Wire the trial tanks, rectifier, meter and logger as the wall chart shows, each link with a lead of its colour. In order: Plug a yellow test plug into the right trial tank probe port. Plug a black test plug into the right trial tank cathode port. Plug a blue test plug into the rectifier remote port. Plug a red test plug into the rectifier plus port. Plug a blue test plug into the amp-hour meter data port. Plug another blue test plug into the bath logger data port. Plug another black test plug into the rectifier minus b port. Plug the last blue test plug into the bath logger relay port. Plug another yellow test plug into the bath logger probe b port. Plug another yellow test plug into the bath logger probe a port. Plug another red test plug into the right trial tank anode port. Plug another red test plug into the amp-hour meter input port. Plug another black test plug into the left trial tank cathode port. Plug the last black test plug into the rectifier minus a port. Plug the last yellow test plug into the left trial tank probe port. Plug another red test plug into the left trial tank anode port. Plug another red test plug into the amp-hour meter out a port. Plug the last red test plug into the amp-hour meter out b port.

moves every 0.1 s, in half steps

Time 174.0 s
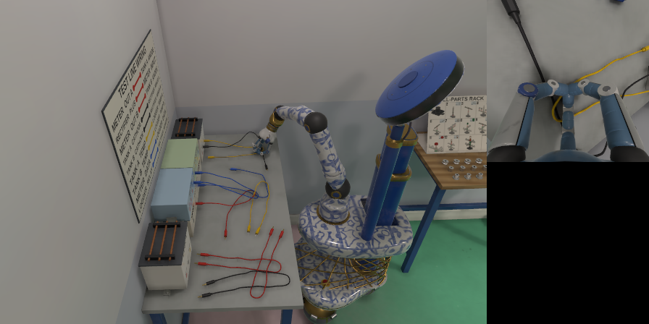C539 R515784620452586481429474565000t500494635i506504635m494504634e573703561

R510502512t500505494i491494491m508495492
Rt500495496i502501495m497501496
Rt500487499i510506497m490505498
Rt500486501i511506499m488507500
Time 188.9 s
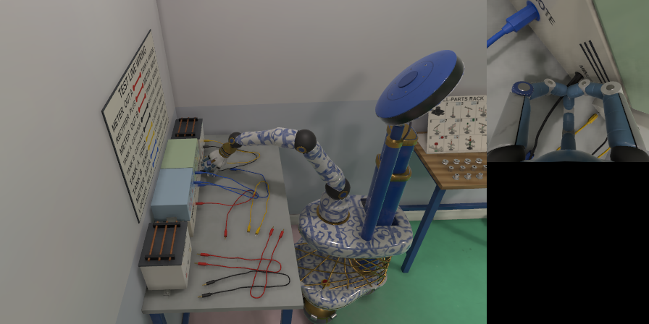C539 R449778578437578507470468590002t500490631i507503629m492506632e558708537

R516488499t500492501i509506504m492503500
R532476500t500493501i509506503m492504501
R557462501i507504501
R578454502499502498500i503501500
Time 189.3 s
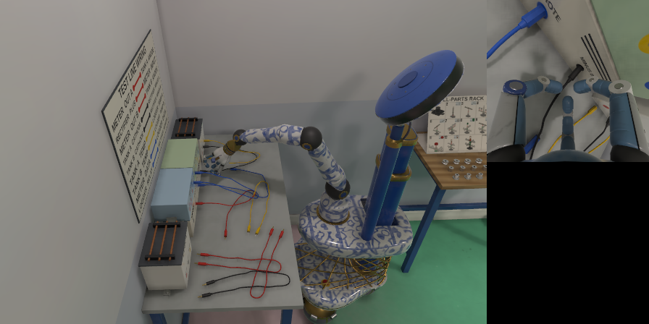C539 R457773578437577507471468590021t500481633i516510633m484509632e566704537

R594464504498510494500m499500500
R600484506498516492500
R605496506497518490500
R607504506496518489500
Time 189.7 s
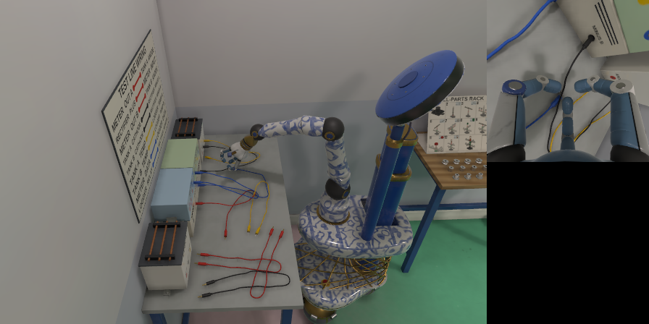C539 R479768579441580512478470593023t500480633i517509633m483510633e588696542

R605510506496520487500
R601512508496520489500
R587516510499518490500
R570522509499516490500
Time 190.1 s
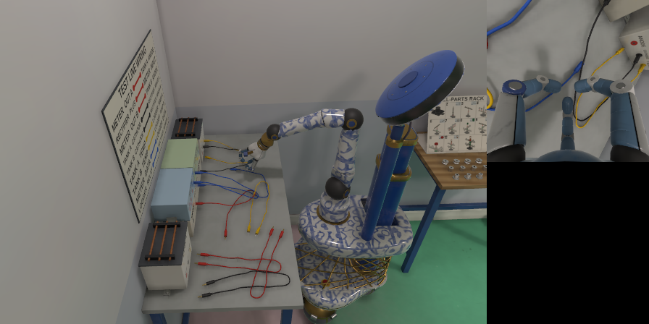C539 R501771581448584518489473596023t500480633i517509633m483510633e609696556

R542524507498512492500
R519522507
R503514503
hold
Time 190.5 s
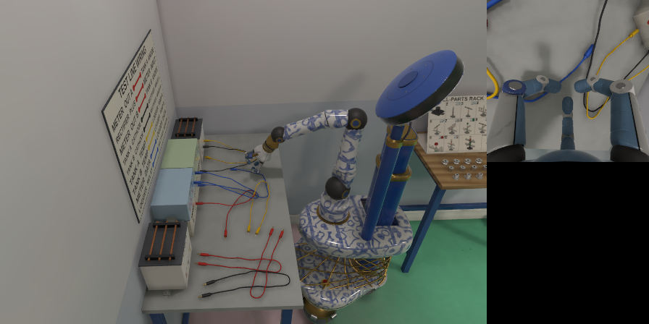C539 R506776582452585519494474596023t500480633i517509633m483510633e612697556

R500500500
hold
hold
R494506500
R485514500
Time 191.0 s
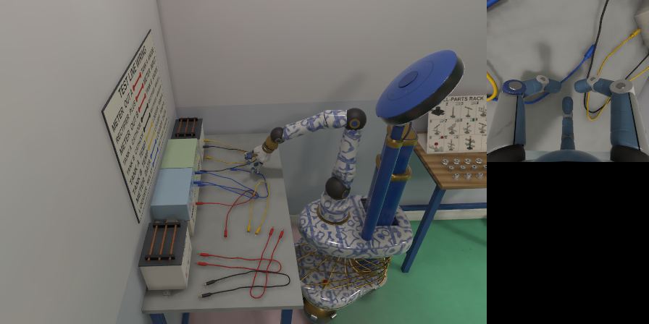C539 R505777582452586519494474596023t500480633i517509633m483510633e611696556

R477522501
R477526501500498500500
R482526504
R492522507
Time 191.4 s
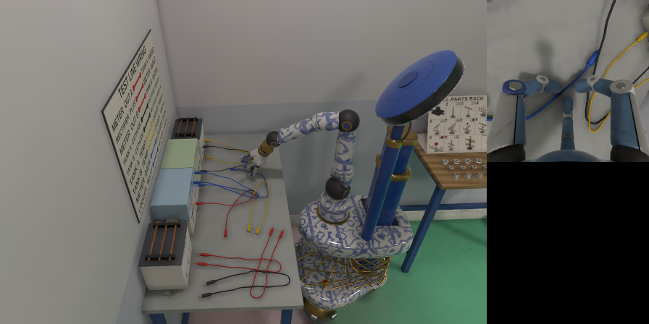C539 R501783583452586519493475596023t500480633i517509633m483510633e603695552

R497512505
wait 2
R500500500
R501502502
R499506504
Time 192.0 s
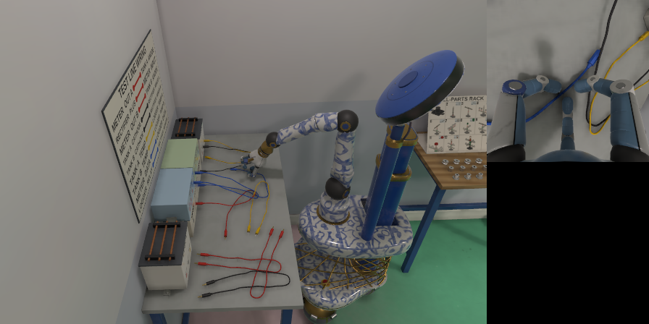C539 R501784583452586519493475596023t500480633i517509633m483510633e602695551

R499506504
R499506504
R501506504
R501508502
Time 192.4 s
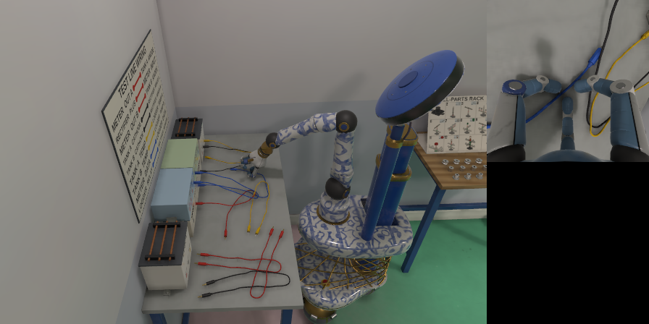C539 R501785584452586519493475596023t500480633i517509633m483510633e600695550

R499506504
R500500500
hold
hold
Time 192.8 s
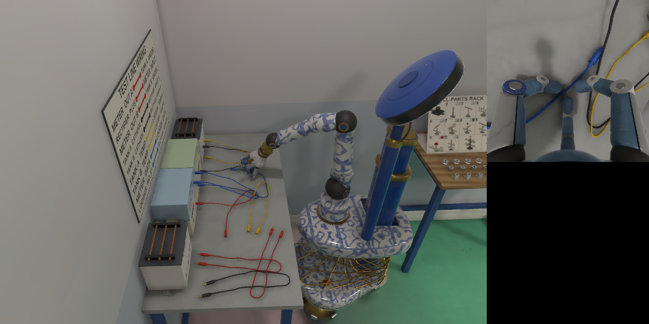C539 R501785584452586519493475596023t500481632i517509633m483509632e600695550

hold
Rm499501501
hold
Rt500503501i497499500m502499501
Rt500505500i495498499m504498500
Ri495498500m504497500
Rt500505500i496497500m504497500
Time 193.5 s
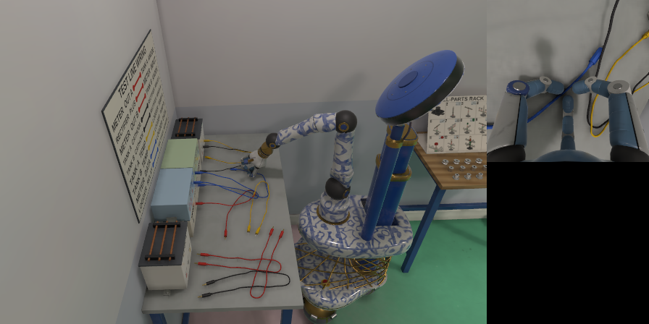C539 R501786584452586519493475596016t500484633i514508632m486509633e600695550

Rt500504500i496497500m504497500
Rt500504500i496497500m504498500
Rt500504500i495498500m505498500
Rt500505500i495498500m505498500
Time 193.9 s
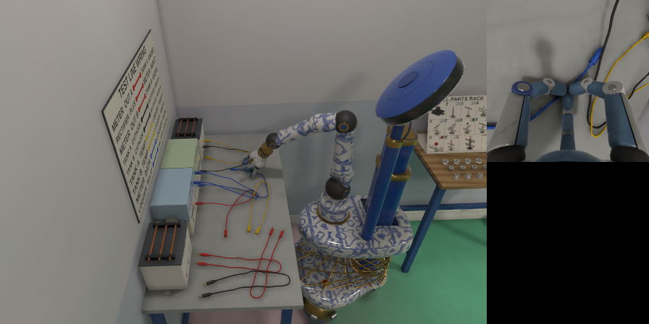C539 R501786584452586519493475596004t500490633i509505633m491505633e600695550

Rt500505500i495498500m505497500
Rt500501499i499499499m501499499
Rt500503498i496497497m504497497
R500502500t500506496i492495494m508495494
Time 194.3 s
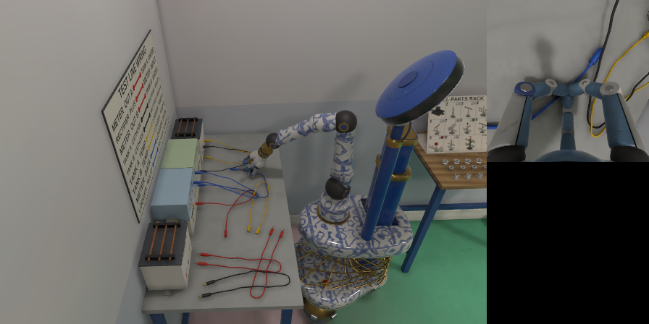C539 R501786584452586519493475596000t500492633i507504633m493504633e600695550

Rt500509494i488493491m512493491
R500502500t500509494i488493490m512493490
R500504500
hold
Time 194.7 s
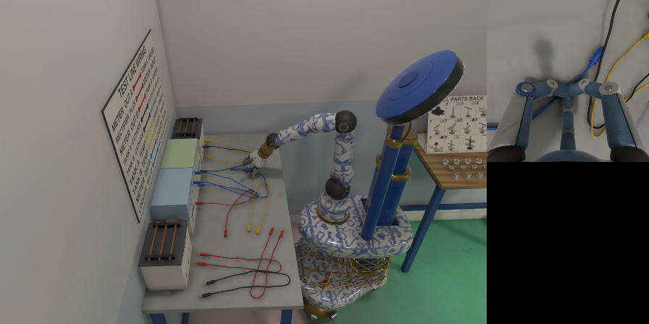C539 R501786584452586519493475596000t500494632i506503633m495504632e600695550

hold
R500500500
R500498500
R498494501t500506496i490494493m509494493
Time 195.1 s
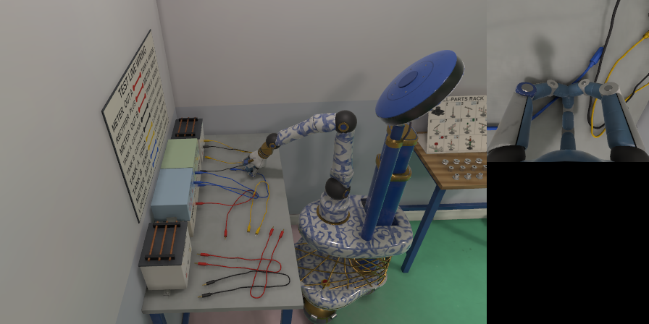C539 R501786584452586519493475596000t500494632i506504633m495504632e600695550

R498490501i490494492
R500492500t500507495i489493491m511493491
Rt500508495
hold
hold
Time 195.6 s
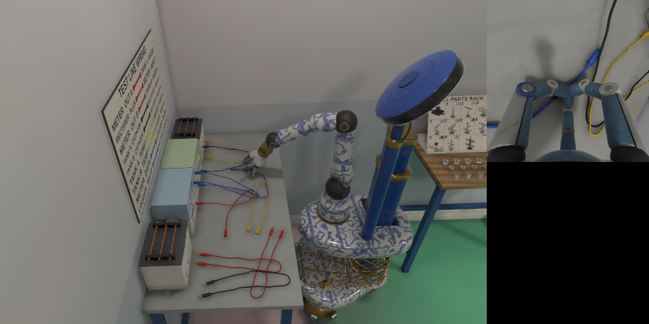C539 R501785584452586519493475596000t500494632i506504633m495504632e601695550

R510498493
R520496485t500506496i490494493m509494493
R531498480t500501499i496498498m503498498
R536500474i497499498m502499498
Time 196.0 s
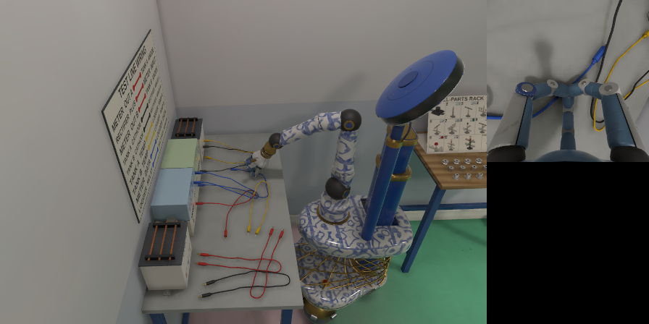C539 R505784582452586519493474596000t500494632i506504633m494504633e607696553

R533502477t500501499
R524504484
R512502492t500498499i500501498m500500498
Rt500491500i506504499m493504499
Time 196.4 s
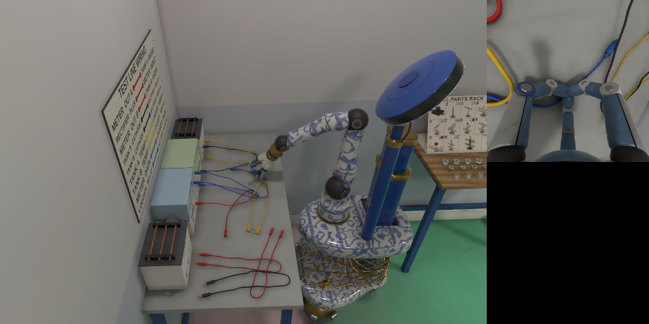C539 R510784578452585519493474596000t500492632i507504633m493505633e613697555

Rt500487501i510506500m490506500
Rt500490501i510506501m490505501
Rt500495500m494503501
Ri503501500
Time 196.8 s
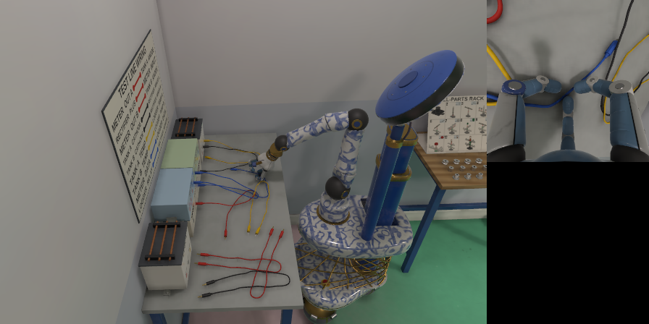C539 R510784578452586519493474596023t500480633i517510633m483510633e613697555

Ri500499500
hold
R500498500t500501500
R500494500m500499500
R500478500500498500500
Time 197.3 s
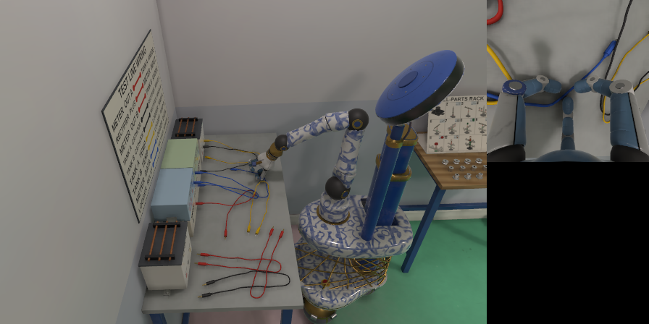C539 R510784578452586519493474596023t500481632i517509633m483510633e613697555

R492464502500496500500
R471464509500488500500
R452468515502480499500
R454480515502480499500
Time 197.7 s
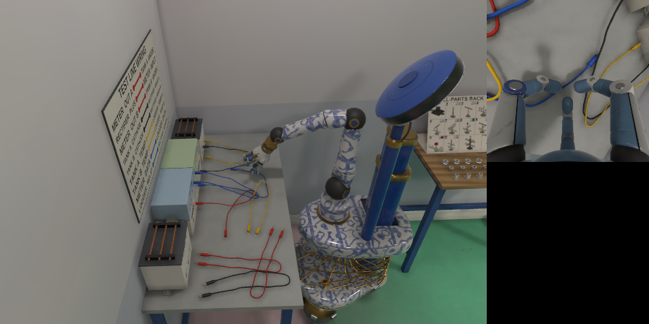C539 R503776580451586514482474595023t500481632i517509633m483509633e611696556

R468492510500486500500e470498503
R483500505501492502500
R495500504
R501500502
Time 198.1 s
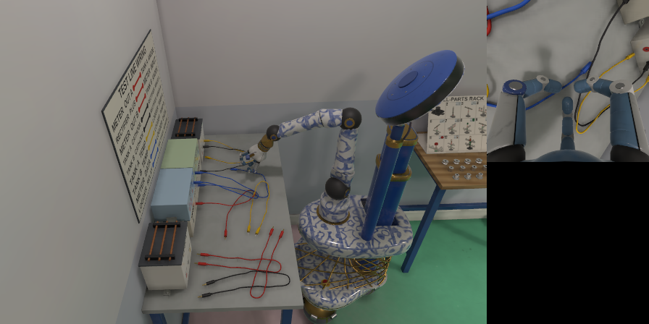C539 R500776581449586512477474594023t500481632i517509633m483509633e607696557

hold
hold
hold
R492502507499498498500
R481502514499496498500
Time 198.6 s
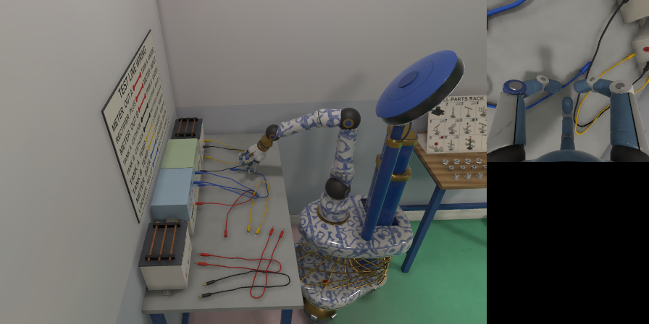C539 R499776582450586511476474594023t500481632i517509633m483509633e605696556

R474502519500494500500
R476508522499492498500
R475500521500492500500
R475490514503494503500
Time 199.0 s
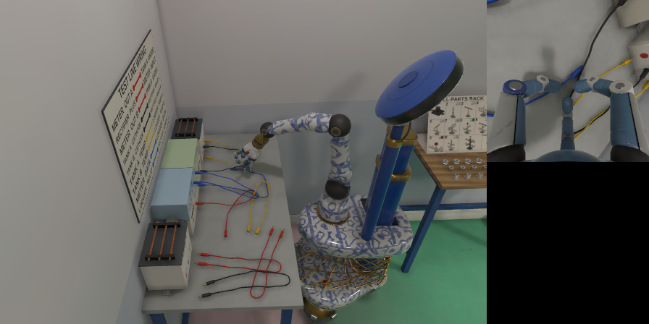C539 R493776586450586508471474592023t500481632i517509633m483509633e593696544

R485498513e472504479
Re495500504
hold
R499500498
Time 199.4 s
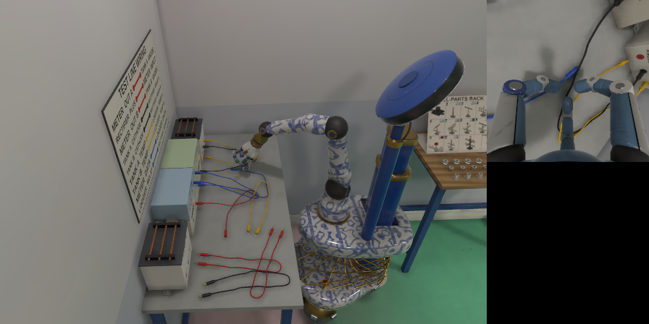C539 R492776587449586508470474592023t500481632i517509633m483509633e589696541

hold
hold
R495504497498506501500
R487512494498514501500
R479520492500522500500
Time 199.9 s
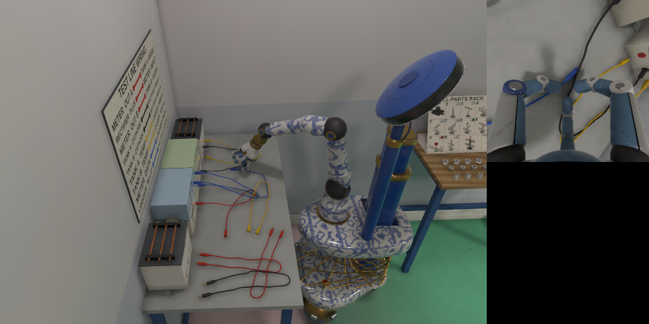C539 R491778586450586510475475593023t500481632i517509633m483509633e587697539

R477522493501524502500
R482524497501518502500
R489522506500510500500
R496514506
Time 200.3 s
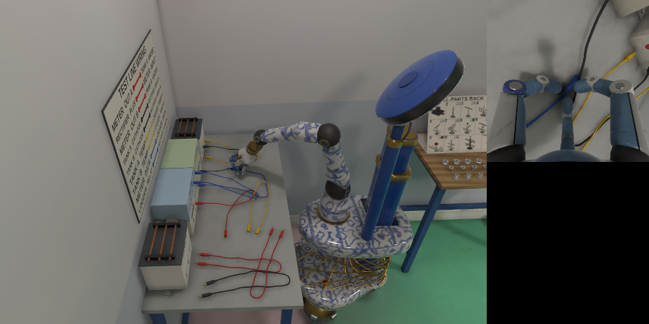C539 R487783586452586517488474596023t500481632i517509633m483509633e579699532

hold
hold
hold
hold
R499502503
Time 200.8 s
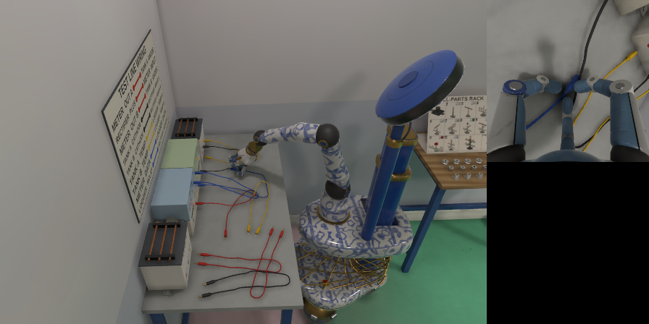C539 R487783587451586517488474596023t500481632i517509633m483509633e579699532

R499506503
R499508504
R499506504
R499506503
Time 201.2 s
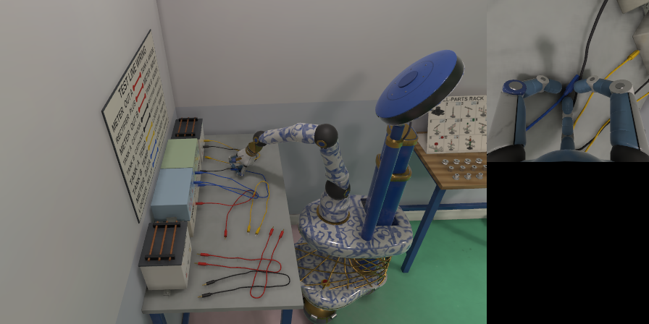C539 R486785587451586517488474596023t500481632i517509633m483509633e577699533

R499506503
R499506504
R500500500m500501500
hold
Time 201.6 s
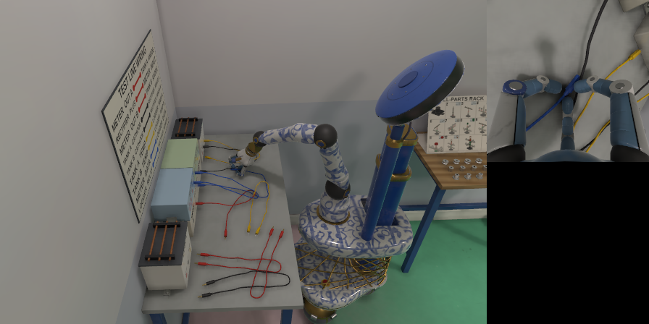C539 R486785588451586517488475596022t500481632i517509633m483509632e577700533

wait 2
Rt500499500
hold
Rt500501500i498499499m501499500
Rt500505500i495498499m504497500
Ri495498500
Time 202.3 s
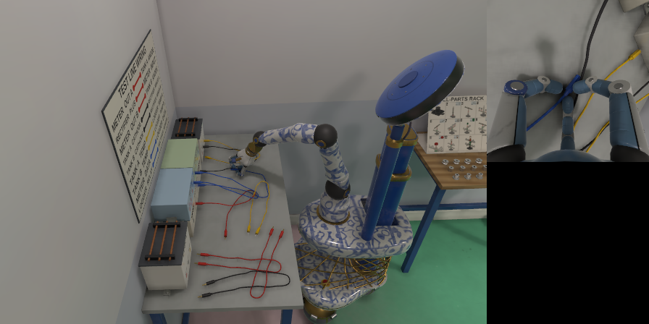C539 R486786588451586517488474596017t500484632i514508632m485508632e577700533

Rt500504500i496498500m504498500
Rt500504500i496497500m504498500
Rt500504500i501500500m504498500
Rt500504500i501500500m502499500
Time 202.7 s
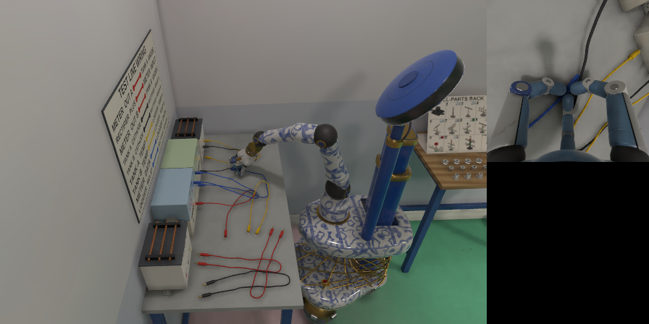C539 R486785588451586517488474596009t500489632i512507632m489506633e577700533

Rt500504500i501501500m499500500
Rt500504500
Rt500500499i499500499m501499499
Rt500503498i494497497m507496496
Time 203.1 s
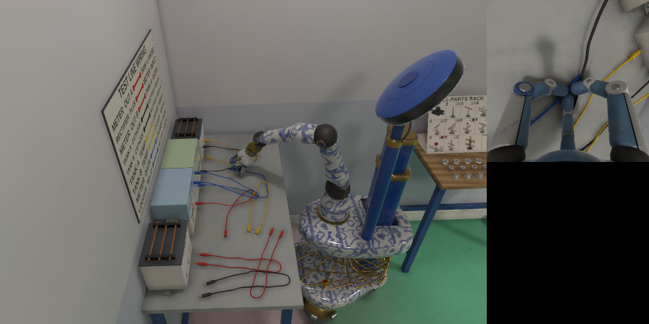C539 R486786588451586517488474596008t500491632i512507632m489507633e577700533

Rt500505496i490494494m511494493
Rt500507495i490494493m512493492
R500502500t500508495i492495495
Rt500505497i497498498m507494495
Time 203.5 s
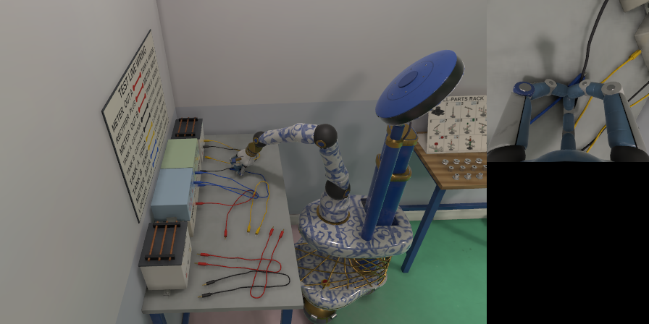C539 R486786588451586517488474596001t500492632i506504629m493506632e577700533

R500504500i497498499
R500504500
hold
Rt500506496i495497498m508494494
R500500500t500507496i494497497m509493493
R500498500t500508495i493496496m510493492
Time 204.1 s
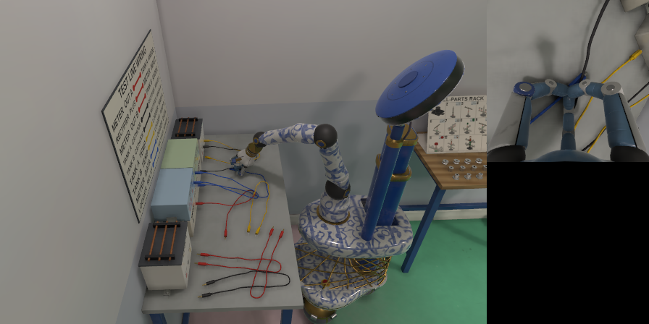C539 R486786588451586517488474596001t500492632i506504630m493506632e577700533

R506492498
R513486496t500506496i495497497m508494494
R525480492i496497497m507494494
R532474488
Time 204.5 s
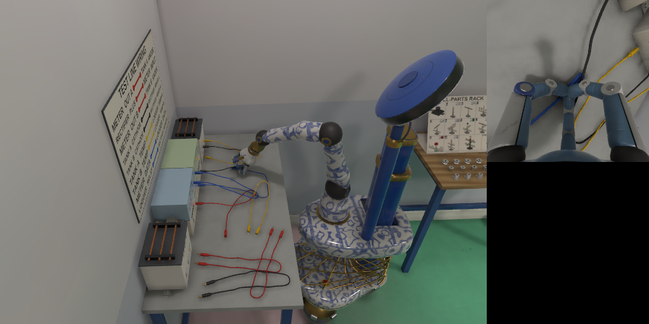C539 R490783586451586517488474596000t500492633i506504630m493506633e582698534

R524474490t500507496i495497497m508494494
R510478497t500507495i494496496m509493493
R502484499i495497496
Rt500507496i495497497m508494494
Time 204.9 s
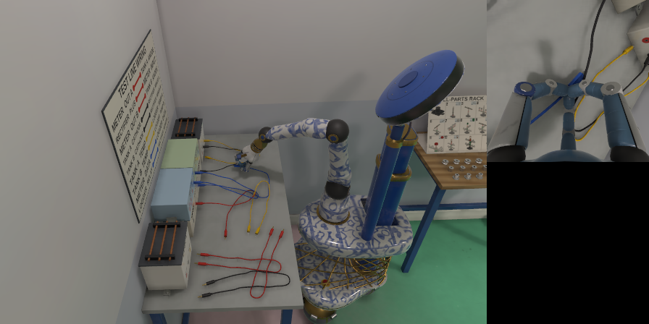C539 R492779585451586517488475596000t500492633i506504630m493506633e589696536

hold
hold
R494484500501498502500
R485466500501496504500t500508494i493495495m510492491
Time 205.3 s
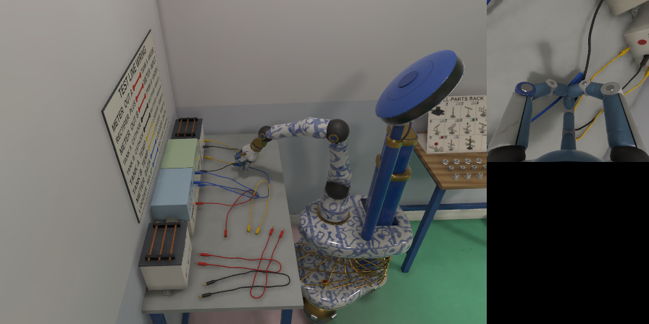C539 R491776585450585517488474596000t500493633i506504631m493506633e589696536

R470450499502488508500t500509494
R451440499504480511500m511492491
R441440500505476515500t500509493i492495494m511491490
R433444500504474518500m512491490
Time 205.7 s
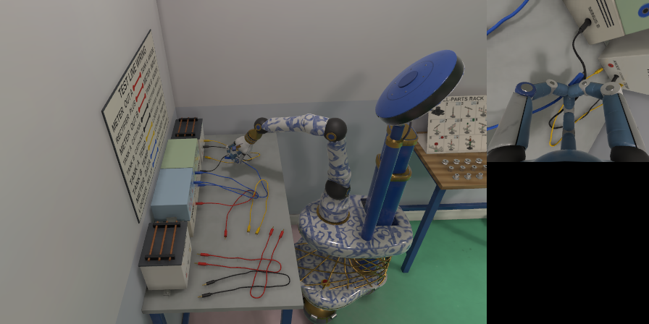C539 R480763585441580511476470592000t500493633i506504631m493506634e587696538

R428448498504474518500t500510492i490494492m513490488
R424454499503478516500t500511491i489493491m514489487
R429468500500484513500t500512491m515489487
R435484500499490509500
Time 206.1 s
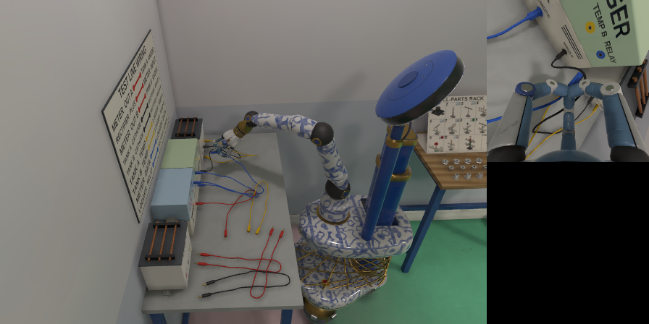C539 R464754585433574502466466588000t500493633i506504631m493506634e574700537

R454492500i488493490m515489486
R473496500501498502500
R487498500
hold
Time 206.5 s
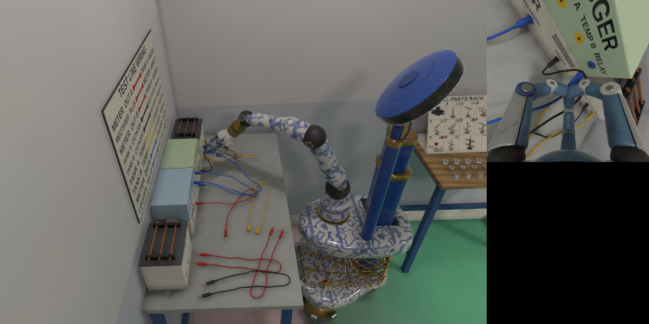C539 R458754585432573502465466587000t500493633i506504631m493506634e567703537

hold
hold
hold
R492496501499494511500
R485494500500490519500e503498510
